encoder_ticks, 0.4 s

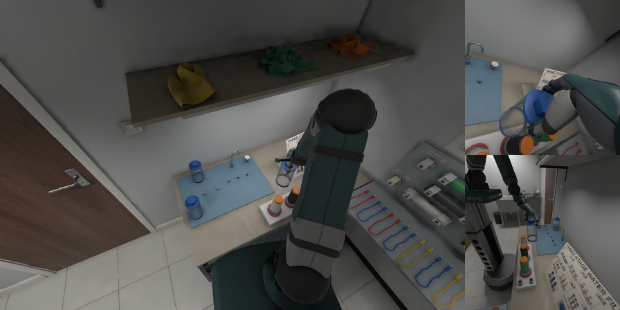R joints 27 36 121 -15 0, 526 -222 342, 1 0 -100, 89 -45 1, 72, tips 15 4 125, 23 91 126, 6 91 125. Torso joints 889. Base. Head -10 49. Camera 17 159 1077, 65 -11 -75, -17 -98 0
2357,2462,3427,1877,2046,72,15,4,125,23,91,126,6,91,125,889,0,0,2048,1934,2605

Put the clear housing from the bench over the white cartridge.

2354,2378,3609,1785,2049,57,16,37,121,22,73,125,6,74,123,889,0,0,2048,1935,2605
